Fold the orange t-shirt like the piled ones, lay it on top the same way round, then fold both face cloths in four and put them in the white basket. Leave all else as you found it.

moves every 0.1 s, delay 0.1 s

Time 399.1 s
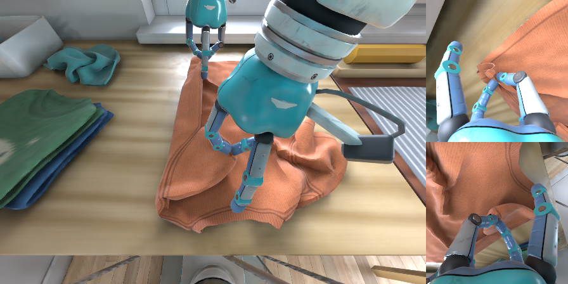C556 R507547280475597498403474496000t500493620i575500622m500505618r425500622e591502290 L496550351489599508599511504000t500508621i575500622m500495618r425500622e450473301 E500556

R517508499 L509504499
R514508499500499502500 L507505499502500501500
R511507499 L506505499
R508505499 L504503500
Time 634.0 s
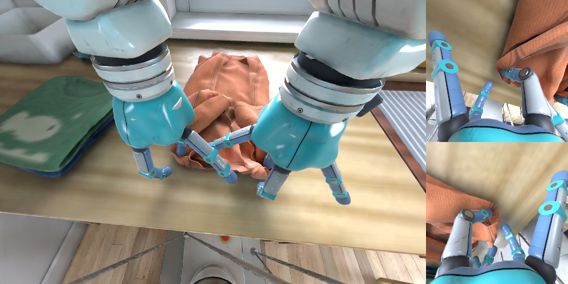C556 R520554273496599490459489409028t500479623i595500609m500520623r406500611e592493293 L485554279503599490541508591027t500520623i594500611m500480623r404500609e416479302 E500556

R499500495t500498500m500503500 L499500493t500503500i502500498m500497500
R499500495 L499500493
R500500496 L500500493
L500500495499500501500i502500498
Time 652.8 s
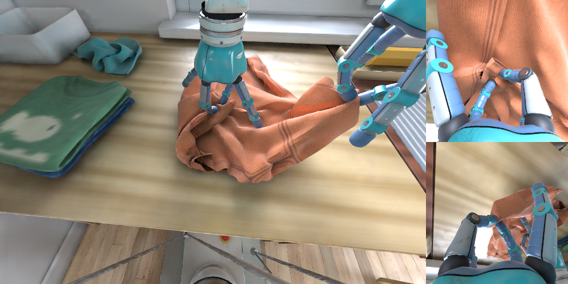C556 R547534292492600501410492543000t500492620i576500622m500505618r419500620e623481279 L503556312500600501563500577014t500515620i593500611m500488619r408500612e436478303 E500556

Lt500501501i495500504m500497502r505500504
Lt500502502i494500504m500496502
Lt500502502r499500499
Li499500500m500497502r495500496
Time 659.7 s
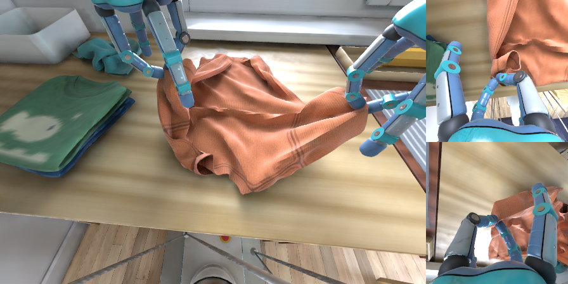C556 R550536290492600501410492543000t500492620i576500622m500505619r417500619e626481276 L481531302505600500586496552000t500507620i576500622m500495619r424500621e410461302 E500556

R503501497 L483500494500508499500
R503501497 L483502494500507499500
R503501498 L482503493500507499500
R504502498 L482504494501507499500
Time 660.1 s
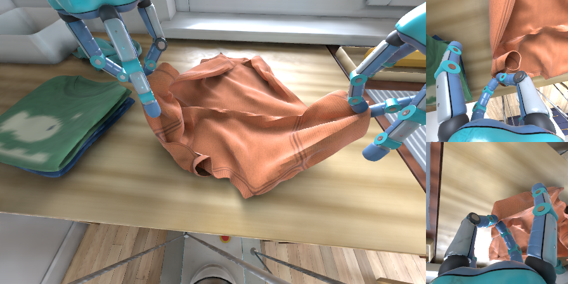C556 R551537289492600501410492543000t500492620i576500622m500505619r417500619e627481275 L474532300506600499591495541000t500507620i576500622m500495619r424500621e401461299 E500556

R504502497 L482506494501508499500
R504502497 L483508494500508499500
R503501498 L484508494500506499500
R503501498 L486508496501505500500
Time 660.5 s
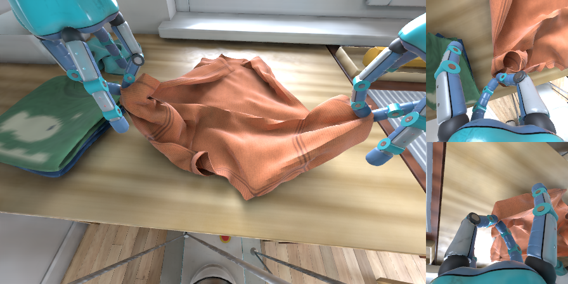C556 R553538288492600501410492543000t500492620i576500622m500505619r417500619e628481273 L466535298508600499595493531000t500507620i576500622m500495619r424500621e394462296 E500556

R502501498 L489507496500504500500
R502500498 L493505497500503499500
L496502498
hold
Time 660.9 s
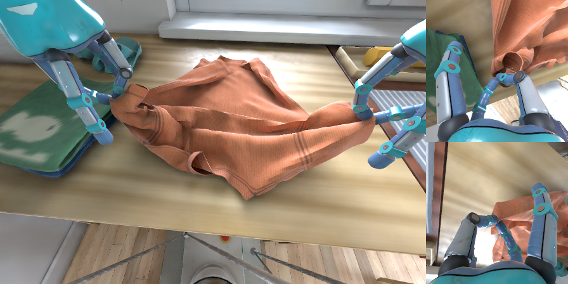C556 R554539288492600501410492543000t500492620i576500622m500505619r417500619e629481272 L462538297509600499596492525000t500507620i576500622m500495619r424500621e389463293 E500556

hold
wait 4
R501500499 L502497499500501500500
R501501499 L505495499500502501500
R502502499 L508492499501502501500e510493506
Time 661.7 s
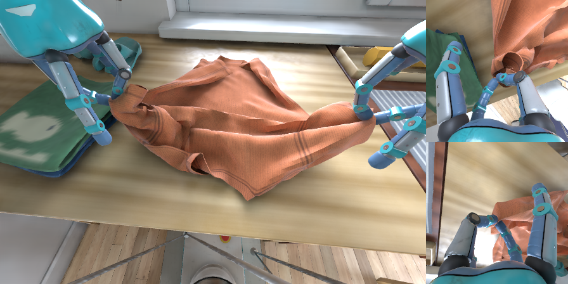C556 R554539288492600501410492543000t500492620i576500622m500505619r417500619e629481272 L462538297509600499596492525000t500507620i576500622m500495619r424500621e389463293 E500556

R503503500 L511491499501502500500
R504503499 L514490498500503500500
R504503499 L515490499500503501500
R504504499 L516491499500503501500
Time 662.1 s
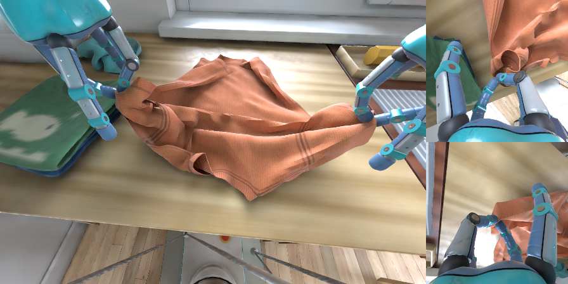C556 R555540288492600501410492543000t500492620i576500622m500505619r417500619e630481271 L467534296508600499597493521000t500507620i576500622m500495619r424500621e394460296 E500556

R504504499 L517493499501503500500
R504504499 L517495498501503500500
R504503499 L517497498500503500500
R504503499 L518499498500503500500
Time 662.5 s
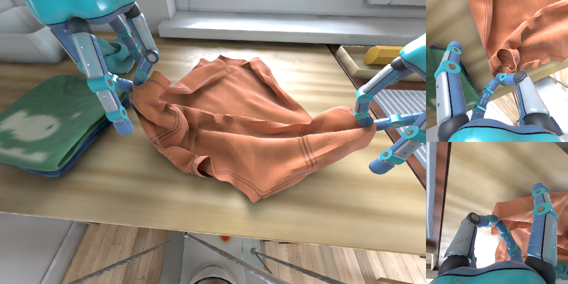C556 R557543288492600501410492543000t500492620i576500622m500505619r417500619e631482269 L474532296507600500598493517000t500507620i576500622m500495619r424500621e401460299 E500556

R503503499 L518500498500503499500
R503503499 L518499499501503499500
R503503499 L518499499
R503503499 L519499499500502500500
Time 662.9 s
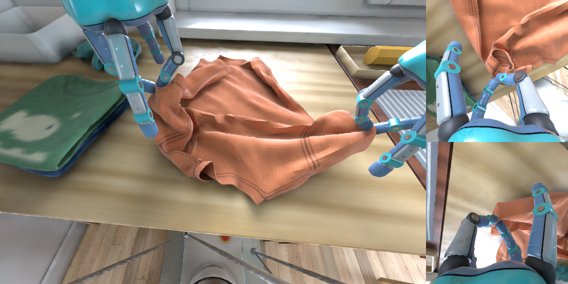C556 R559544287492600501410492542000t500492620i576500622m500505619r417500619e632482268 L482532295508600499599493513000t500507620i576500622m500495619r424500621e408461302 E500556

R503503499 L519500498500503499500
R502503499 L518500498501503499500
R502502499 L517500499
R502502499 L517500499500502499500
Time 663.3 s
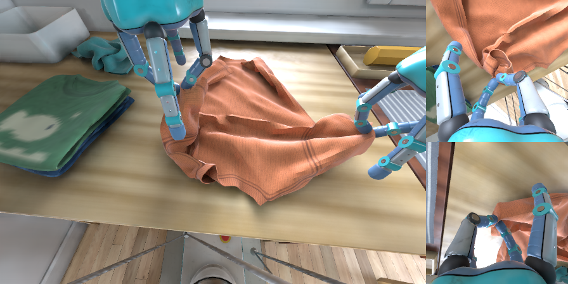C556 R560546287492600501410492543000t500492620i576500622m500505619r417500619e633482266 L490532295508600499599492509000t500507620i576500622m500495619r424500621e416462303 E500556

R503502499 L517502498
R502502499 L517504499
R502501499 L516506499500501500500
R501501499 L516507498
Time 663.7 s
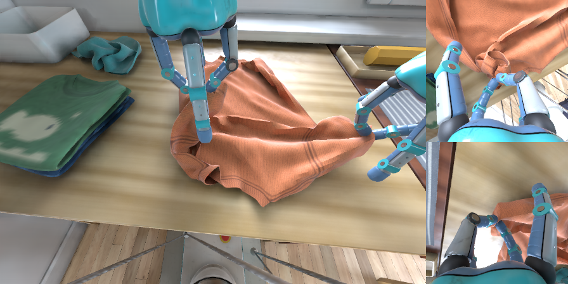C556 R561548287492600501410492543000t500492620i576500622m500505619r417500619e633483265 L497534295509600499599491507000t500507620i576500622m500495619r424500621e423464304 E500556

R501501500 L516508498501501499500
R501501500 L516509499501501499500
R501501499 L515510499500501499500e516506499
R501501499 L514510499500501499500
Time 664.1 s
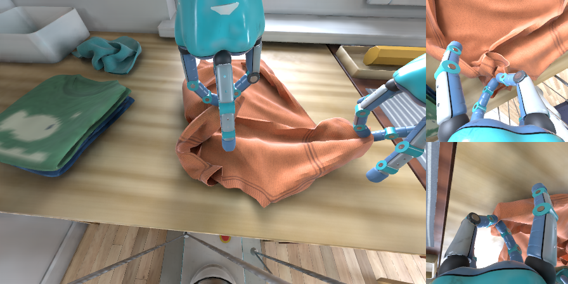C556 R561549287492600501410492543000t500492620i576500622m500505619r417500619e634483265 L504538294509600499599491505000t500507620i576500622m500495619r424500621e430468305 E500556

R501501499501500501500 L513509498
R501501499 L513510498500501499500
R501500499500500500500 L513511499
R501500499 L513512499
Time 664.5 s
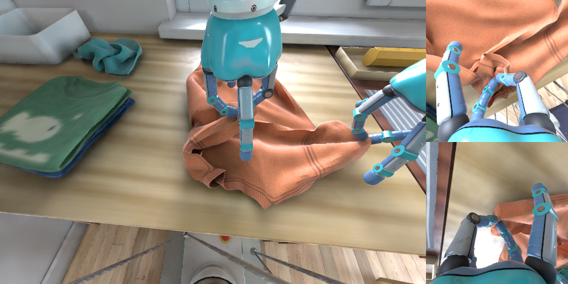C556 R562551287491600501410491542000t500492620i576500622m500505619r417500619e634484264 L510543294510599499599490504000t500507620i576500622m500495619r424500621e436471304 E500556

R501501499 L512512499501500499500
L510511498
L508509498
R500499500 L506507499
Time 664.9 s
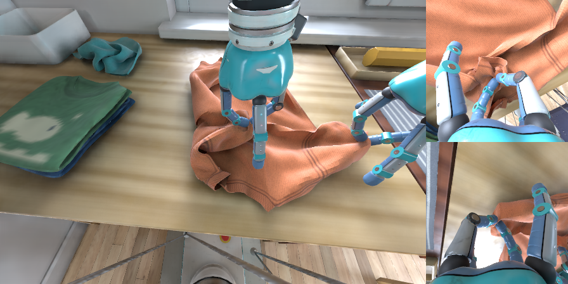C556 R562551287491600501410492542000t500492620i576500622m500505619r417500619e634484264 L516549294511599499599489504000t500507620i576500622m500495619r424500621e441476303 E500556

L504505499
L502502499
hold
hold
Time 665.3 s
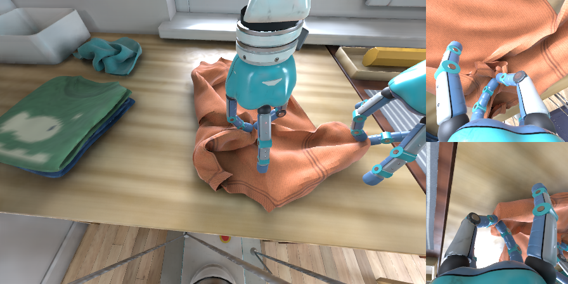C556 R562551287491600501410492542000t500492620i576500622m500505619r417500619e634484264 L517552293512599499599488504000t500507620i576500622m500495619r424500621e443477302 E500556

R500499499
hold
L498495500
L496491500500499500500
L493487500
L490485500499499501500
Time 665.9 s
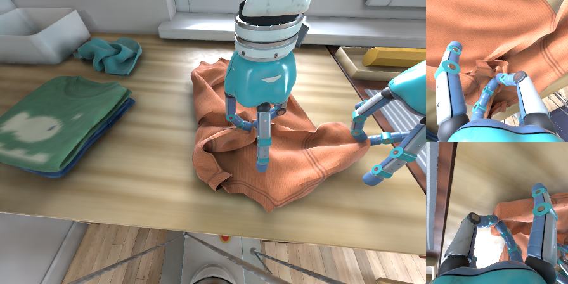C556 R562551287491600501410492542000t500492620i576500622m500505619r417500619e634484264 L517550293512599499599488504000t500507620i576500622m500495619r424500621e442476302 E500556

R499500499 L487482500499499501500
L485481501500498501500
L483482501500498501500
L482484501499498502500
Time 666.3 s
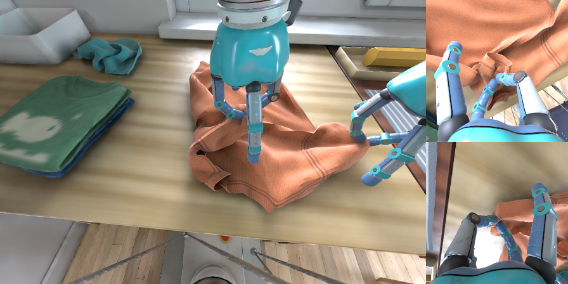C556 R562552287491600501410492542000t500492620i576500622m500505619r417500619e634484264 L511543294511599499599489507000t500507620i576500622m500495619r424500621e436472304 E500556

L481487500
R501500500 L481489500500498501500
L479489501500498501500
L477490501500498501500
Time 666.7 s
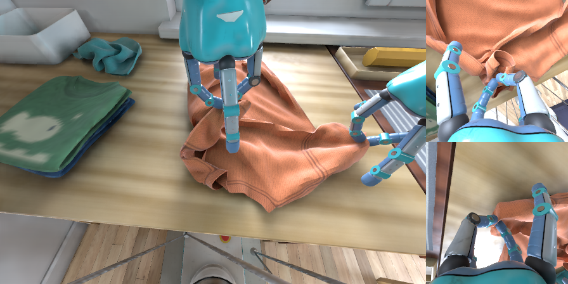C556 R562552287491600501410492542000t500493620i576500622m500505619r417500619e634484264 L503538294509600499599491509000t500507620i576500622m500495619r424500621e429468305 E500556

R500499499 L476491500500498501500
R500500499 L476492500500498501500
R501500499 L476494500499497501500
R501500500 L476496501
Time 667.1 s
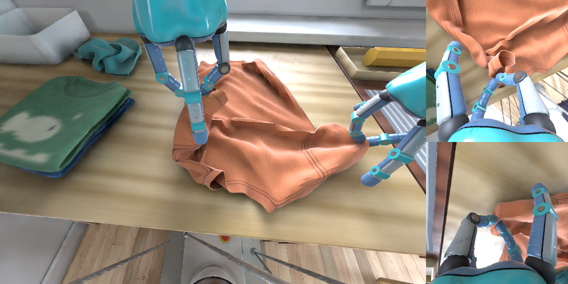C556 R562552287491600501410492543000t500493620i576500622m500505619r417500619e634484263 L493534295508600499599492512000t500507620i576500622m500495619r424500621e419464304 E500556

L476498501500498501500
R501500500 L477500500
L476504500500498501500
R502500500 L476507500500498502500
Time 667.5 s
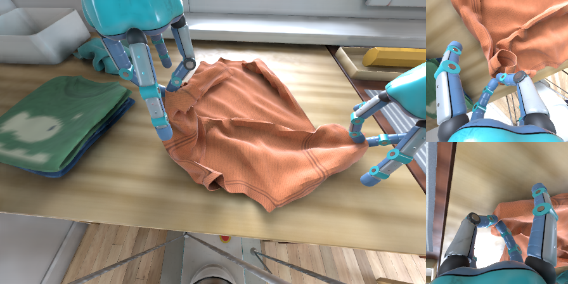C556 R563553287491600501410492542000t500493620i576500622m500505619r417500619e634484263 L483534296507600499599494516000t500507620i576500622m500495619r424500621e409463302 E500556

R502501500 L477509500
L479510501500499502500e483502494
R501500500 L481511501e488500495
R502501500 L484513500500499502500e490504496
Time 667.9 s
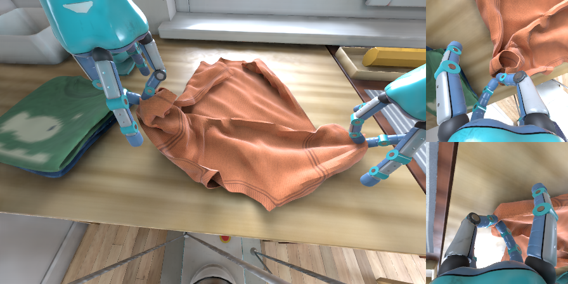C556 R563554288491600501410492542000t500493620i576500622m500505619r417500619e635484263 L473538296504600499598496518000t500507620i576500622m500495619r424500621e401464299 E500556

R502501500 L486515500e492508496
R502501500 L488517500500500502500
L490517501
R502500500 L493516500501500501500
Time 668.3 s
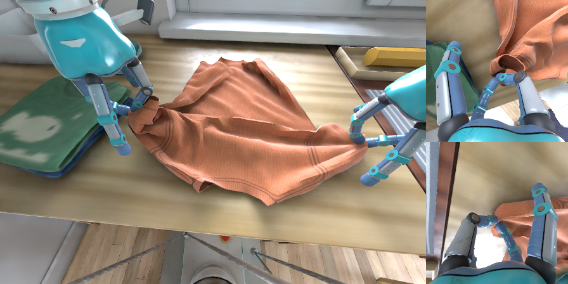C556 R564554288491600501410492542000t500493620i576500622m500505619r417500619e635484262 L466545297502600499598498519000t500507620i576500622m500495619r424500621e397466298 E500556

L495513499501500501500
R501500500 L497510499
hold
Rm500469470 L500501500
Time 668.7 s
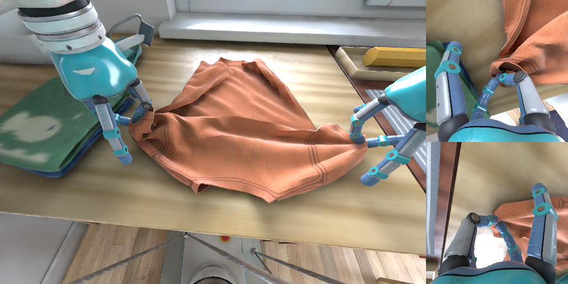C556 R565555288491600501410492543000t500493620i576500622m500505619r417500619e635484262 L464551297501600500598499519000t500507620i576500622m500495619r424500621e397470297 E500556

hold
R500498499
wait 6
Rt500522482m500471472r497500498 Lt500479482m500530471
Rt500513491i507500496m500481485r494500496 Lt500488491i507500497m500519485r493500497
Rt500496500i516500491m500502499r494500495 Lt500504500i512500494m500498499r486500492
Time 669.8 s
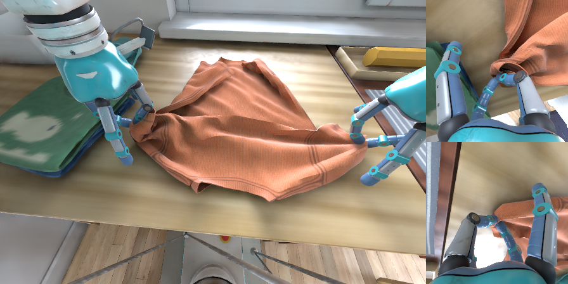C556 R565555288491600501410492542000t500492620i576500622m500505619r417500619e635484262 L464552297501600500598499519000t500507620i576500622m500495619r424500621e397471297 E500556

Rt500487503i515500490m500516504r490500492 Lt500514503i515500491m500484504r484500491
Rt500485504i513500490m500518505 Lt500515504i511500492m500482505r487500491
Ri507500494 Li509500493m500484504r491500493
Rt500496501i507500494m500507502 Lt500504501i507500494m500493501
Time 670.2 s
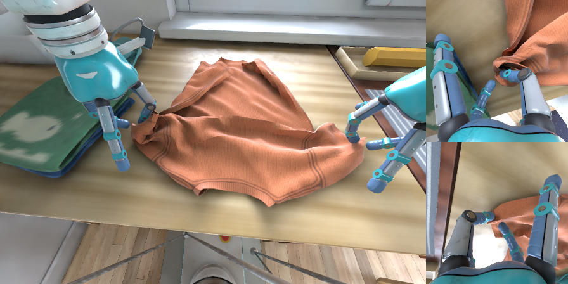C556 R565555288491600501410492542020t500482622i590500614m500516622r410500614e635484262 L464552297501600500598499519021t500518622i590500614m500484622r409500613e397471297 E500556

Rm500501500r495500496 Lm500498500
Ri503500498r495500496 Lt500499500i502500498
Rr497500497 Lm500501500
Rr498500498
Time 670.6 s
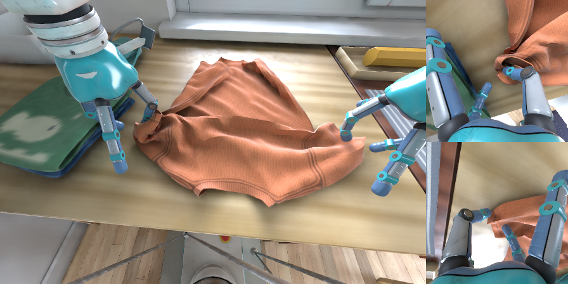C556 R565555288491600501410492543030t500478623i596500609m500522623r406500611e635484262 L464552297501600500598499519031t500522623i596500609m500478623r404500609e397471297 E500556

Rr498500498
hold
R500497499 L500496499
R500491499r497500497 L499490499
R501485500r497500497 L499483500
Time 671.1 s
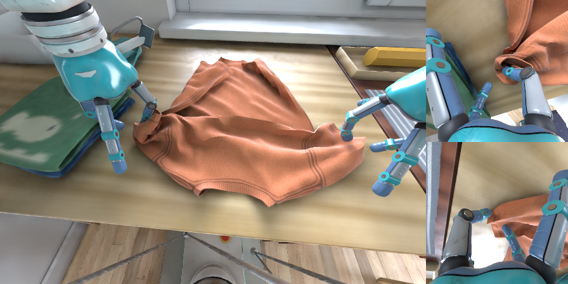C556 R565554288491600501410492542030t500478623i596500608m500522623r406500610e635484262 L464551297501600500598499518030t500521623i596500608m500479623r404500609e397470297 E500556

R502479501 L499477501
R501475502500499500500 L499474500
R501476503500496500500 L499475501500498500500
R500479505501492499500 L500479502500495500500
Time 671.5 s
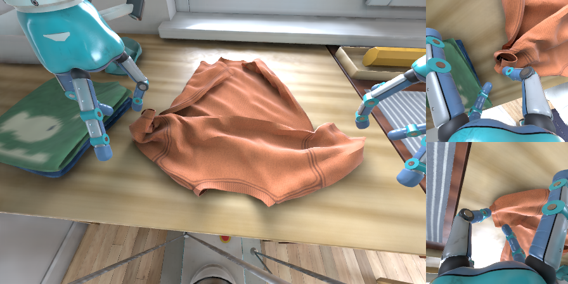C556 R565545289491600501409492541030t500478623i596500608m500522623r406500610e636479262 L463541297501600500598499519030t500521623i596500608m500479623r404500609e395465296 E500556

R498481509501488499500 L502482505500494499500
R497483513501485499500t500501500 L503484508499493499500
R495485516501485499500 L504486510499493500500
R495486519501485499500 L505487511500493500500
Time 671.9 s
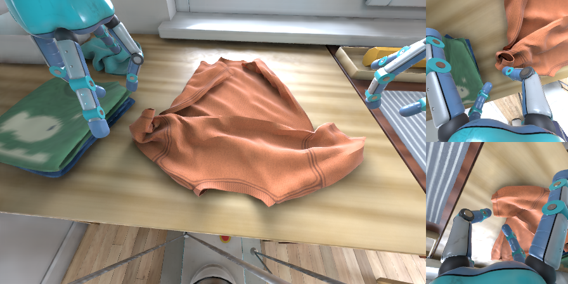C556 R564538293493600501403492524030t500478623i596500608m500522623r406500610e635474265 L464534300502600499596498528030t500521623i596500608m500479623r404500609e394460296 E500556

R494487521501485500500 L506488513500493499500
R493488523501485500500 L506489514500493499500
R492489524501485499500 L506491515500493499500
R492491524502485499500 L506493515500493499500
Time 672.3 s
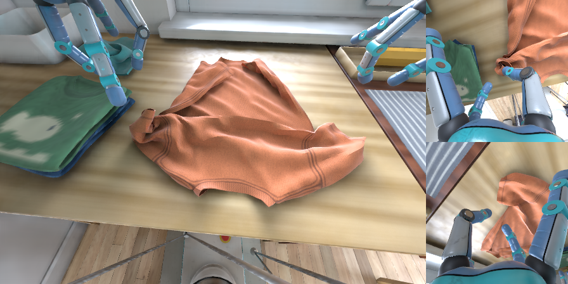C556 R562532303493600500400493501029t500479623i596500608m500522623r406500610e631473271 L467530306503600499592498538030t500521623i596500608m500479623r404500609e396458297 E500556

R492494523502485499500 L506494514500493499500e507496503
R492495522501485499500m500499500e487497515 L506494513500493499500t500499500m500501500
R492496521501485499500 L505496513500493499500
R493498520502485500500 L505497512500493499500
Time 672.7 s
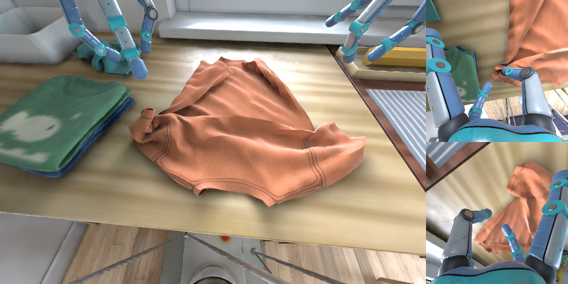C556 R558530313494600500403495478029t500479623i596500608m500521623r406500610e626472278 L469527312505600499588496548029t500521623i596500608m500479623r404500609e398457298 E500556

R493500519501485500500 L505498511500494500500
R493499519501485500500 L505497511500495500500
R492498519501485500500 L505497511500495500500
R491498519502485500500t500501500 L504498510500495500500
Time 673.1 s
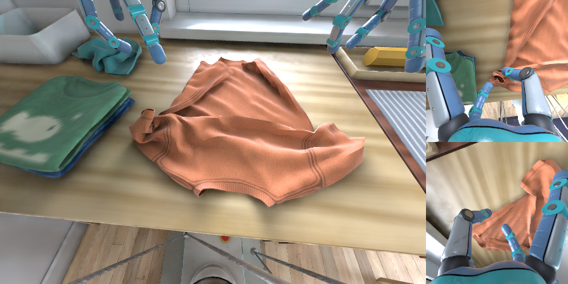C556 R555530322494600500410495456028t500479623i596500608m500521623r406500610e620472283 L472527317505600499583496555028t500520623i596500608m500479623r404500609e401457299 E500556

R491499519502485500500 L505498510500495500500
R492500518501486500500 L505498511500495500500
R492499518501486500500 L505498511500495501500
R491499519501485500500 L505498511500495501500
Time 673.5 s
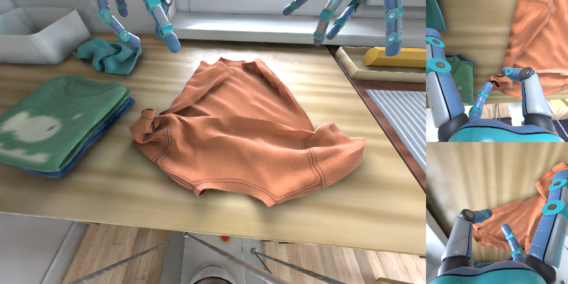C556 R551530330494600500422496438027t500480623i596500608m500521623r406500610e614473288 L474527322505600499579497562028t500520623i596500608m500479623r404500609e404457300 E500556

R491499519501485500500 L504498511500495500500
R490499519502485500500m500499500 L504498511500495499500
R490500519502485500500 L505498510500495500500t500499500m500501500
R491500518501486500500 L505498510500495500500
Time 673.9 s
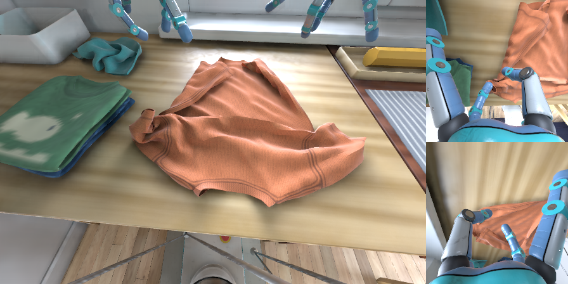C556 R547531339494600500438497421027t500480623i596500608m500520623r406500610e607473292 L476526327505600499574497567028t500520623i596500608m500479623r404500609e407458301 E500556

R492500516501487500500 L504498509500496500500
R492500513501489500500 L503498507500497500500
R494500510501492500500 L503498506501497500500
R496499506501495500500 L502498504
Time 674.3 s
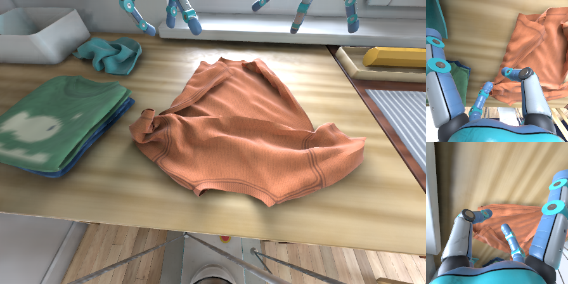C556 R544531346494600500454497411027t500480623i596500608m500520623r406500610e600474296 L478526331505600499570497572026t500520623i596500608m500480623r404500609e410459302 E500556

R498498503501497500500 L501499501500499500500
hold
hold
R499500499500498500500
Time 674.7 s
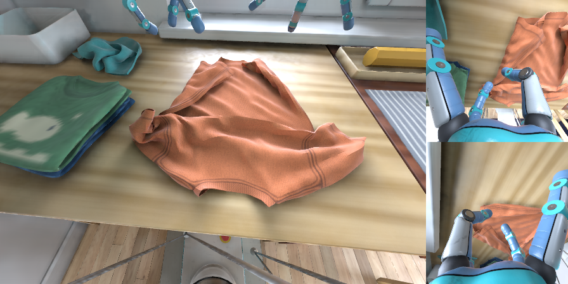C556 R543531347494600501457498410027t500480623i596500608m500520623r406500610e598474297 L478526332505600499569497573026t500520623i596500608m500480623r404500609e411459302 E500556

R498501500500495500500
R496502500500493499500
R495503501501491499500
R494505501501488499500
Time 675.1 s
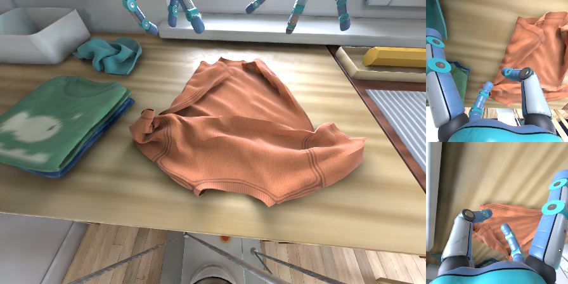C556 R542532348495600500465498406027t500480623i596500608m500520623r406500610e597474297 L478526332505600499569497573026t500520623i596500608m500480623r404500609e411459302 E500556

R493508501500486499500
R494510501500486499500
R494511501501486499500
R495512501501486499500
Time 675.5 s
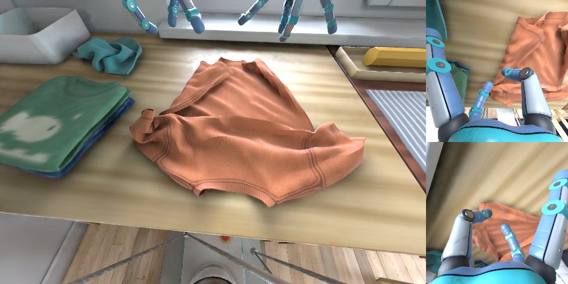C556 R539537349497600500484499401027t500480623i596500608m500520623r406500610e593476298 L478526332505600499569497573026t500520623i596500608m500480623r404500609e411459302 E500556

R495513501501486499500
R495514501501487499500
R495515500500489499500
R496518499499491499500
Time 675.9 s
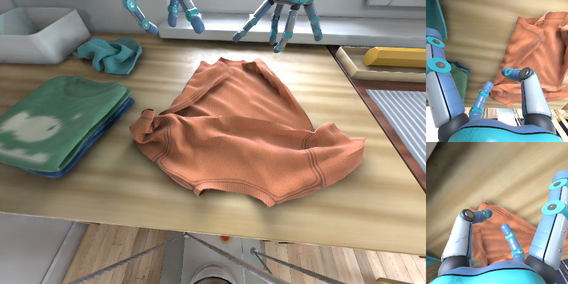C556 R537543350498600500505500400027t500480623i596500608m500520623r406500610e590479299 L478526332505600499569497573026t500520623i596500608m500480623r404500609e411459302 E500556

R497520500499495499500
R497520500500497500500
R498518500500497500500
R499514500e494504500
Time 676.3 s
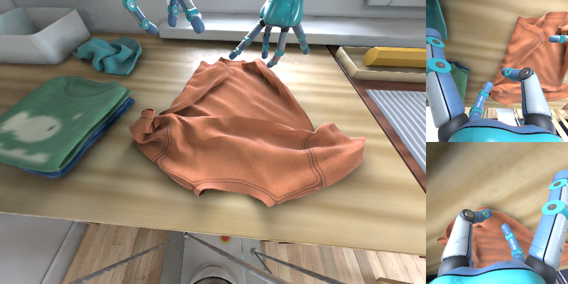C556 R536552350499600499513499401027t500480623i596500608m500520623r406500610e585484299 L478526332505600499569497573026t500520623i596500608m500480623r404500609e411459302 E500556

R499510499500498499500
R499504500
R500500499500500500500
hold
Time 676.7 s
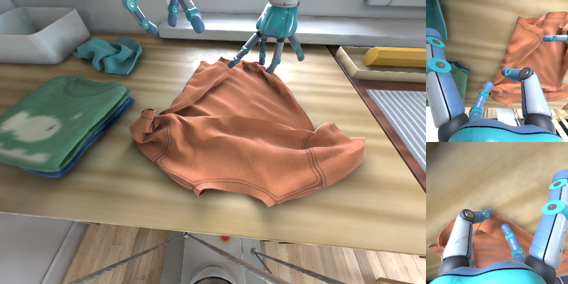C556 R536556350500600498515498401026t500480623i596500608m500520623r406500610e583485299 L478526332505600499569497573026t500520623i596500608m500480623r404500609e411459302 E500556

hold
R500499499
R500500499
hold
R500500499
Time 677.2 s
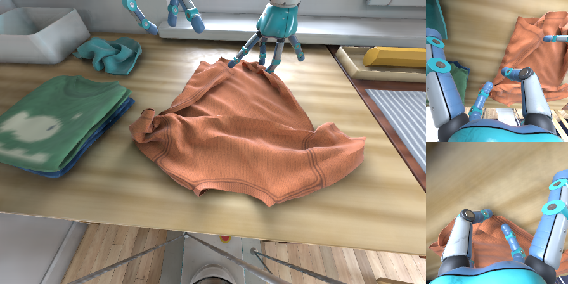C556 R536556350500600498514498401026t500480623i596500608m500520623r406500610e583485299 L478526332505600499569497573026t500520623i596500608m500480623r404500609e411459302 E500556

R500500499
hold
R500500499
Rt500501500
hold
R500500500
hold
R500500499t500499500
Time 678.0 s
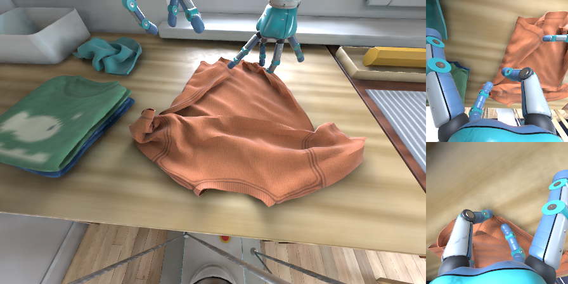C556 R536557350500600498514498401025t500481623i596500608m500519623r406500610e583485299 L478526332505600499569497573026t500520623i596500608m500480623r404500609e411459302 E500556

hold
Rt500501500r498500498
Rt500506498i499500501m500493497r499500499
Rt500511495i495500504m500484493r501500501
Rt500514493m500479489r504500503
Rt500509496i495500504m500486493r505500504
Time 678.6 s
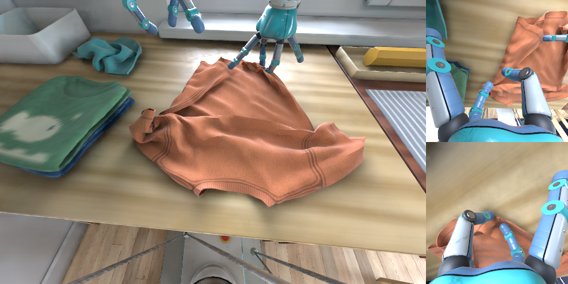C556 R536557350500600498514498401013t500486621i595500609m500513620r407500611e583485299 L478526332505600499569497573026t500520623i596500608m500480623r404500609e411459302 E500556

R500499499t500502500i495500504m500497499r506500504
R500500499t500499502i495500504m500501502r506500504
R500500500t500498502i494500504m500503503
R500500500i494500504m500503503r504500502
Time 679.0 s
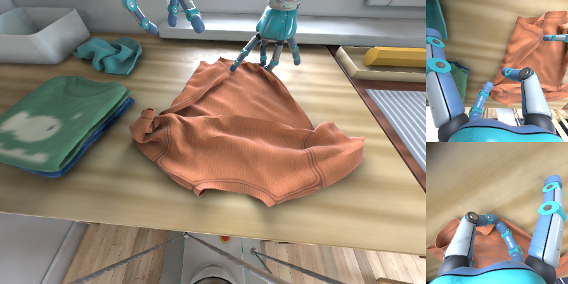C556 R536557350500600498514498401001t500491620i589500614m500506618r414500616e583486299 L478526332505600499569497573026t500520623i596500608m500480623r404500609e411459302 E500556

R500500499t500499502m500503503r502500501
R500501499t500498502i499500501m500503503r500500499
Ri503500498m500504503r497500498
Ri504500497r496500497
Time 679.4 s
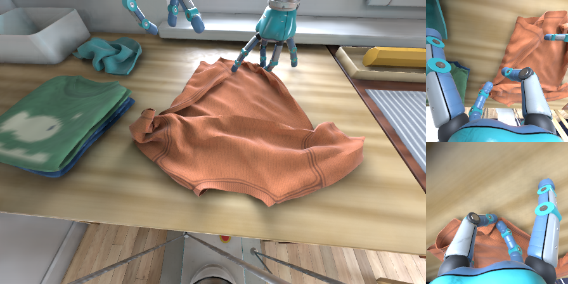C556 R536558350500600498514499401002t500491621i584500618m500507620r416500617e583486299 L478526332505600499569497573026t500520623i596500608m500480623r404500609e411459302 E500556

R500501499t500496502i505500496m500505503r494500497
R500500499t500494502i508500494m500508503r492500494
Rt500493502i508500494m500509503r492500494
Rt500493502i506500495m500509503
